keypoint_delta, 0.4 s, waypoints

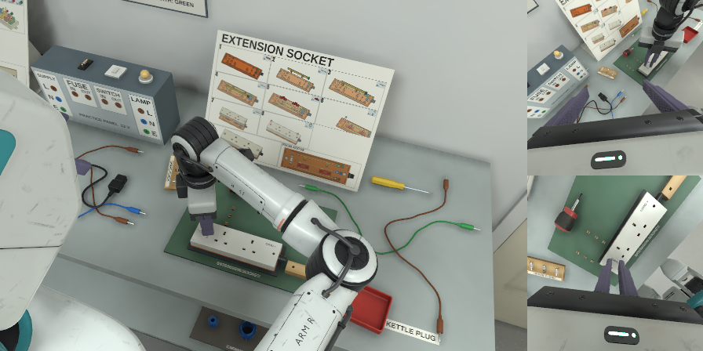R -96 752 468, 0 100 0, 13 0 -99, 16. L -333 556 517, 55 76 34, 52 0 -85, 128. Camera 821, 2 78 63, 100 -3 0

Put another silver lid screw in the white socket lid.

R549493481477500487525501515 L500500500
